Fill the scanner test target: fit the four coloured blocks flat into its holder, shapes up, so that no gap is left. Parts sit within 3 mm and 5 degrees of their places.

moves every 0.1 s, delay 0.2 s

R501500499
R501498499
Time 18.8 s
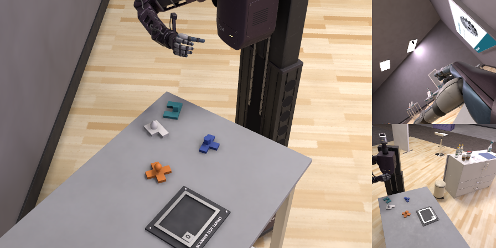C544 R504746604591490460459461417080t513490603i518589604m503590605r489590602l476588586e457769703

R501492499e500492501
R501483500e500483501
R501476500e500477501
R501473499e499475500
R501474499e499475500
R501476499e499477500
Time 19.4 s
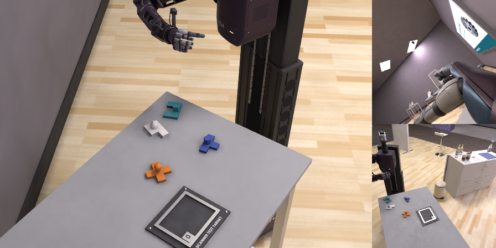C544 R504738604591490460459461417080t513490603i518589604m503590605r489590602l476588586e456760703

R501480499e500479501
R501480499e501479501
R501478499e501477501
R501476499e500476501
R502481499e501478501
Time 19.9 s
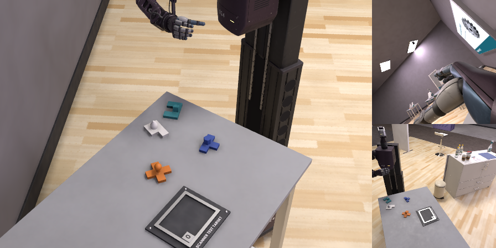C544 R504726604591490460459461417080t513490603i518589604m503590605r489590602l476588586e456749703

R501488500e502485502
R501495500
hold
hold
hold
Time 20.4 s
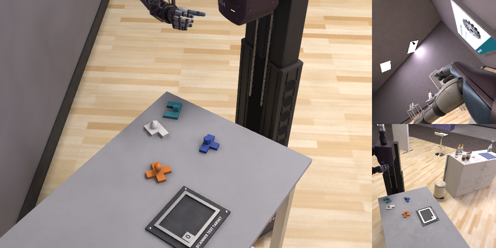C544 R504720604591490460459461417080t513490603i518589604m503590605r489590602l476588586e457743703

hold
B499501500
B497505498
B493512496
B488520495
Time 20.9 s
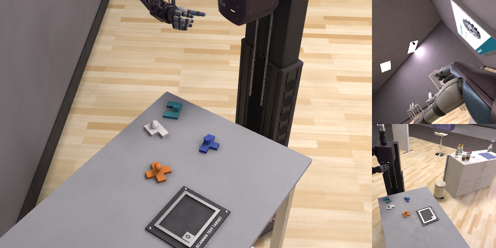C544 R504720604591490460459461417080t513490603i518589604m503590605r489590602l476588586e458743703

B484527493
B480533491
B477538489
B473544488
B470549486
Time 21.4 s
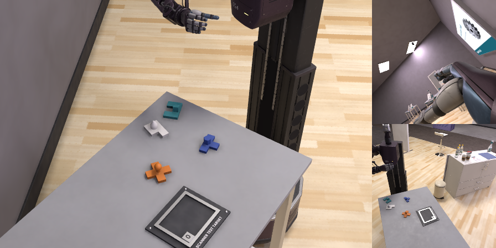C544 R519720598590490457457461418080t513490603i518589604m503590605r489590602l476588586e474743698

B469553485
B466557484
B465559484
B463561483
B462564482
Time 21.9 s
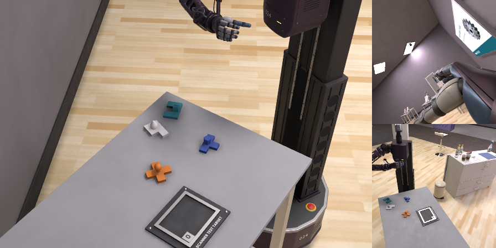C544 R545720585587490452453461421080t513490603i518589604m503590605r489590602l476588586e506743687

B462563483
B463562483
B464561483
B465559483
B466557484
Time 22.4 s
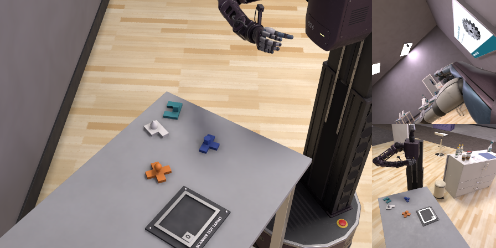C544 R575720568584490447448461424080t513490603i518589604m503590605r489590602l476588586e542743673

B468553486
B471549487
B474543488
B478537489
B481532491
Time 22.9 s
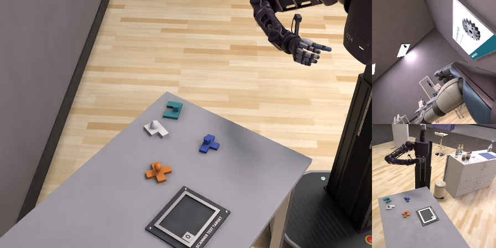C544 R599720552581490443444461427080t513490603i518589604m503590605r489590602l476588586e571743659

B485525493
B488519495
B493511497
B497505499
B501506498
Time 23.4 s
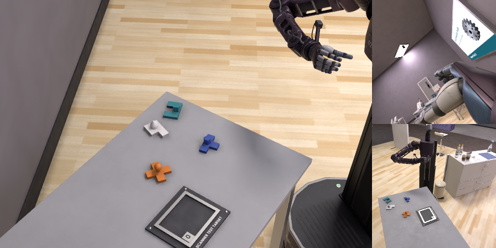C544 R609720545580490441442461428080t513490603i518589604m503590605r489590602l476588586e585743652

B505514495
B509524491
B512533488
B514542485
B517550482
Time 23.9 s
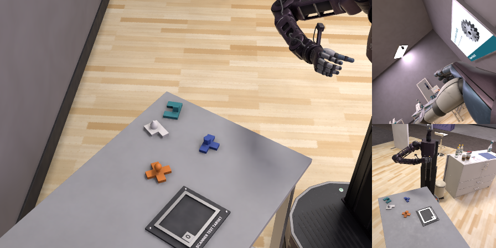C544 R608720537578490439440461430080t513490603i518589604m503590605r489590602l476588586e586743644

B520556480
B522561478
B522563477
B523565476
B523564477
